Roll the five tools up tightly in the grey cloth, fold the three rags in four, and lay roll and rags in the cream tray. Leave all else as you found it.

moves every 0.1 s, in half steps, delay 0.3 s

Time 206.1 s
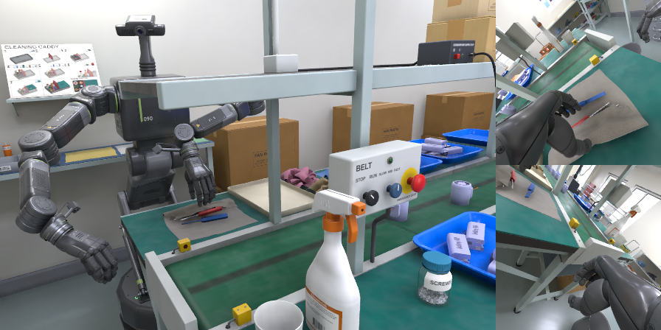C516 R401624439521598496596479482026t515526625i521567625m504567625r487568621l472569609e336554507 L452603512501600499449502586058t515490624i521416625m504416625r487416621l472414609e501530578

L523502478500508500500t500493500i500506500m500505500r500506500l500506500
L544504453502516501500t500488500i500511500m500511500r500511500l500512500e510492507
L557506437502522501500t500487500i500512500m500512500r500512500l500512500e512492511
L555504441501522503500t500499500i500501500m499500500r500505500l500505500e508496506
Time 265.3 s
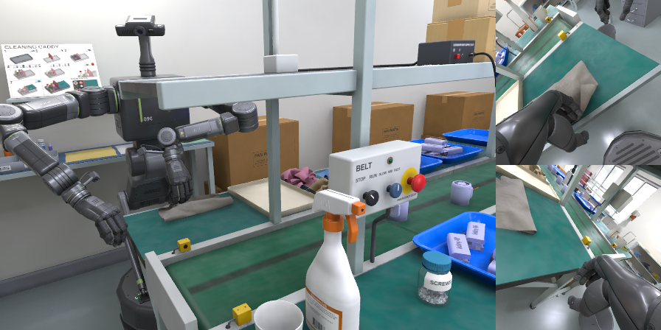C516 R399614467515599496594484471030t515524624i521569626m504569625r488570622l472572609e311533510 L428613540490598518452479586030t515476624i521431625m504430625r487430621l473428609e495546576

L499488506t500515500i500480499m500485500r500486501l500484500
L499482506t500517500i500482500m500483500r500484501l500486499
L502478505t500518500i500484500m500483500r500483500l500487497
L509476500498500499500t500515500i500489500m500486500r500485499l500489496
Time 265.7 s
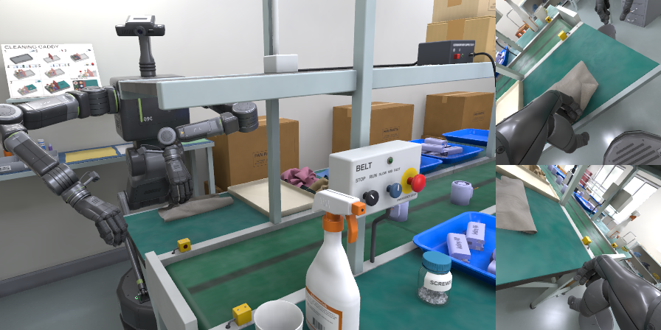C516 R399614467515599496594484471030t515524624i521569626m504569625r488570622l472572609e311533510 L428612541490598518452479586044t515483625i521423625m504423625r487423621l473421610e495546576

L514476494496500498500t500510500i500493500m500491500r500490499
L519476489495498497500l500495498
L522476487493498496500
L526476484493498496500e513476505
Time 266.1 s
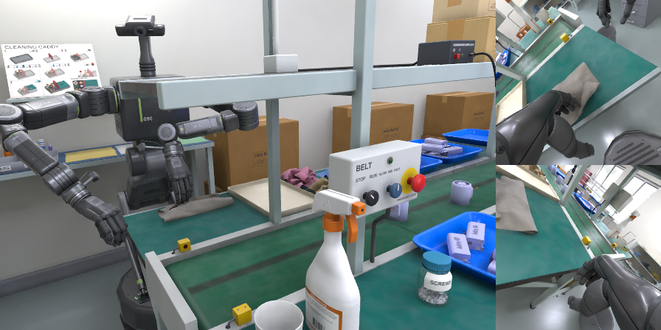C516 R399614467515599496594484471030t515524624i521569626m504569625r488570622l472572609e311533510 L429608541491598518452480586085t515503625i521403625m504403625r487403622l472403606e497543577

L526476484493500496500
L526476484493500496500
L524480483493498496500
L527484482493498496500
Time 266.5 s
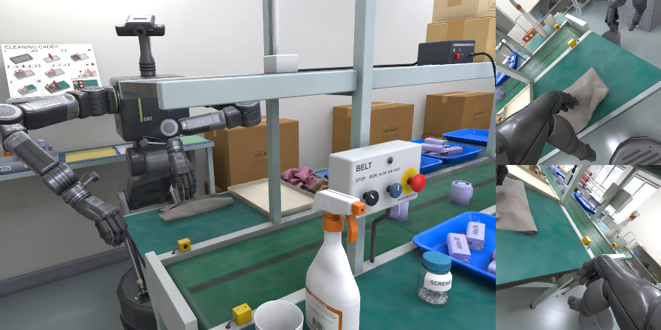C516 R399614467515599496594484471030t515524624i521569626m504569625r488570622l472572609e311533510 L433604537493599513451485586090t515506625i521401625m504401625r487400621l472401605e499539578

L529490479
L529496479495500497500
L527500478495498497500
L529500479493498496500
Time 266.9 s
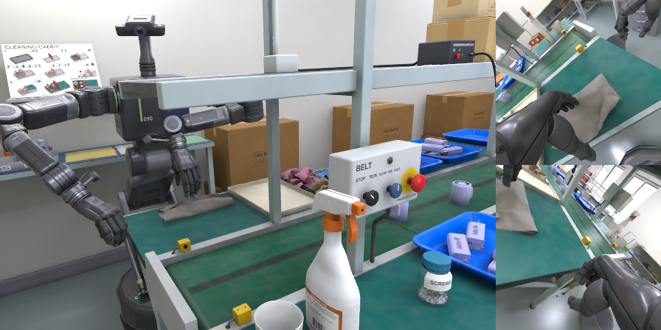C516 R399614467515599496594484471030t515524624i521569626m504569625r488570622l472572609e311533510 L438600533496600509450490586090t515506625i521401625m504401625r487400621l472401605e502537580

L530500477e508492506
L529500479495500497500e508490506
L529500479495500497500
L529500479495500497500
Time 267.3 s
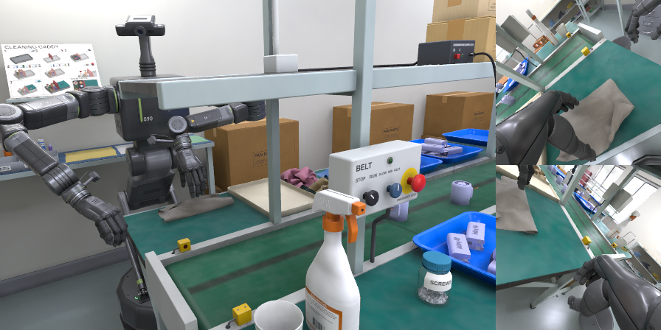C516 R399614467515599496594484471030t515524624i521569626m504569625r488570622l472572609e311533510 L444601528498600505449494586090t515506625i521401625m504401625r487400621l472401605e504536581

L526500480495498497500
L522500484495498497500
L514500489
hold
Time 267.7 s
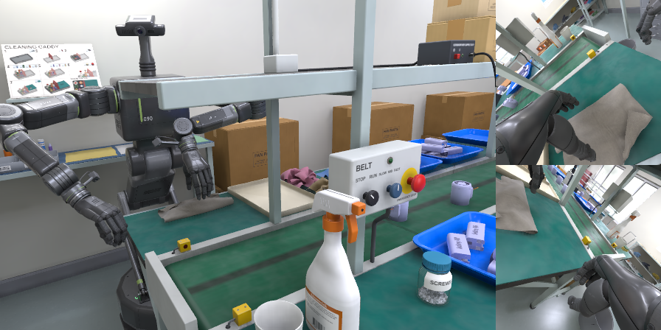C516 R399614467515599496594484471030t515524624i521569626m504569625r488570622l472572609e311533510 L450601523499600502449498586090t515506625i521401625m504401625r487400621l472401605e505535583

L502498501
hold
hold
L501498503
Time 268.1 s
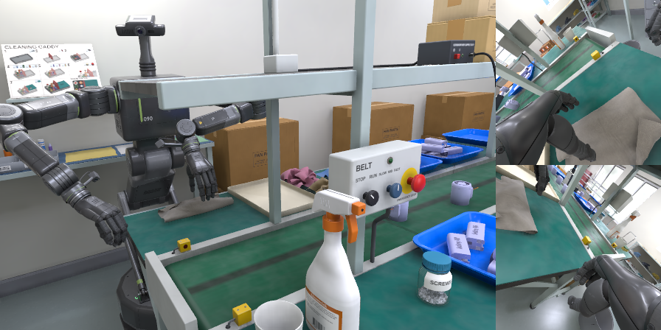C516 R399614467515599496594484471030t515524624i521569626m504569625r488570622l472572609e311533510 L452601521500600500448500586090t515506625i521401625m504401625r487400621l472401605e506536583

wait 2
L499504502t500497500i500504500m500504500r500504500l500503502
L497512501t500496500i500505500
L497520501498500499500m500504500r500504500
L497526501t500499500i500501500m500501500
L497528501t500494501i500503501m500502500e490512493
L497528501t500499500i500501500m500501500
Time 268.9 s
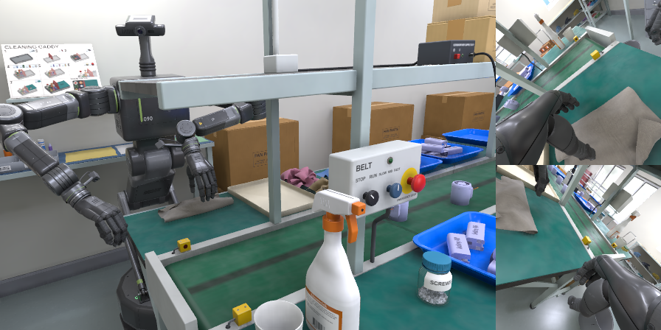C516 R399614467515599496594484471030t515524624i521569626m504569625r488570622l472572609e311533510 L452603521500600500448500586083t515503625i521405625m504404625r487404621l472404606e505537583

L498522499498500499500t500494501i500504500m500502500
L499520502t500490501i500506500m500503500
L499518502t500502499i500497500m500499500
L501516503
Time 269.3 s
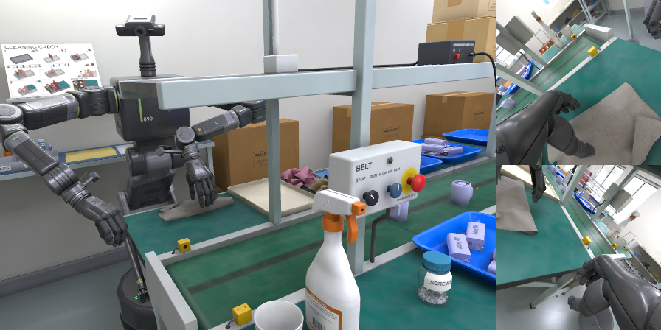C516 R399614467515599496594484471030t515524624i521569626m504569625r488570622l472572609e311533510 L452609521501600500448501586078t515499625i521407626m504406625r487405621l472404607e504540582

L501512503
L501508503
hold
hold
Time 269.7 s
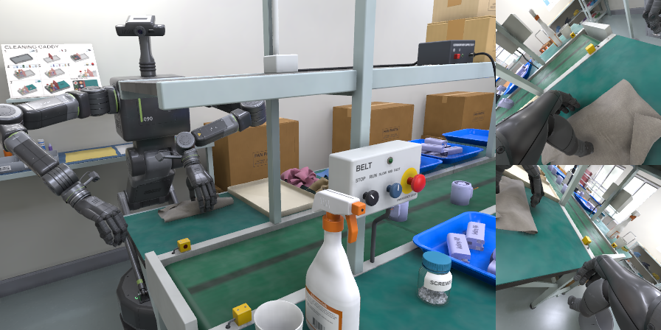C516 R399614467515599496594484471030t515524624i521569626m504569625r488570622l472572609e311533510 L451613521501600499448501586079t515499625i521406626m504405625r487405621l472404607e503542582

hold
L501498503t500496500i500502500m500503500r500504500l500509503
Lt500495500i500507500m500509500r500506500
L500498504498500499500t500495500i500510500m500506500r500506500l500507502
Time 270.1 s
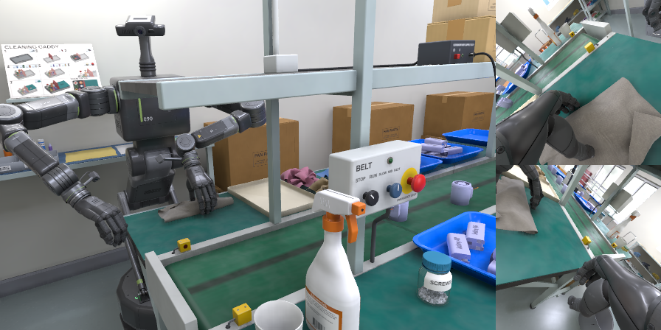C516 R399614467515599496594484471030t515524624i521569626m504569625r488570622l472572609e311533510 L451614521501600499448501586081t515501624i521405626m504405625r487405621l472404607e503543582

L499498506t500495500i500503500m500505500r500506500
Lt500495500i500503500m500503500
L499498506498500499500i500500499m500501500r500506500l500502500
Lt500491500i500505499m500503499l500503500
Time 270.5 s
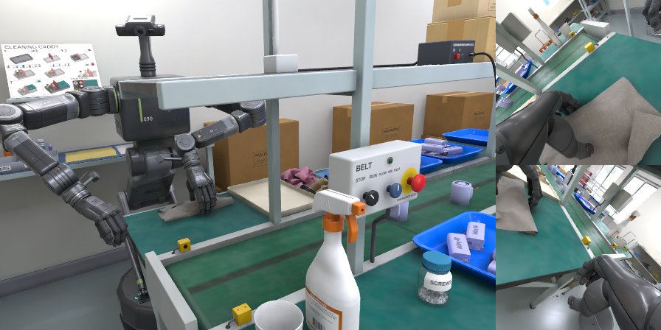C516 R399614467515599496594484471030t515524624i521569626m504569625r488570622l472572609e311533510 L451614521501600499448502586069t515496624i521413626m504412625r487411621l472413609e503543582

Lt501484499i500509499m500506499r500505500l500504500
Lt501484499i500510500m500507499r500505500l500504500
Lt501490499m500506500r500507500l500506500
L499498502t500495499m500505500r500507500l500506500
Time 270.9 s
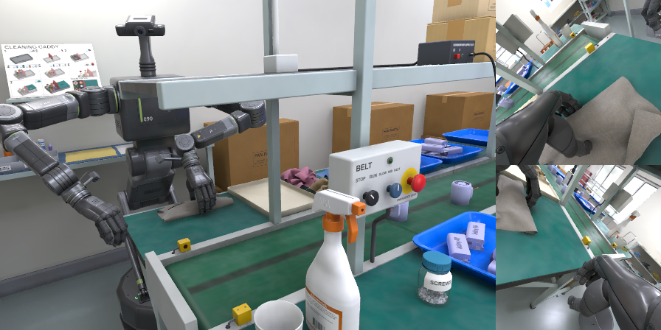C516 R399614467515599496594484471030t515524624i521569626m504569625r488570622l472572609e311533510 L451614521502600498448503586058t515489624i521416625m504415625r487417621l472416609e503543583

Lt500497500i500505500
Lt500497500i500504500l500503500
Lt500498500i500503500r500504500
Li500502500
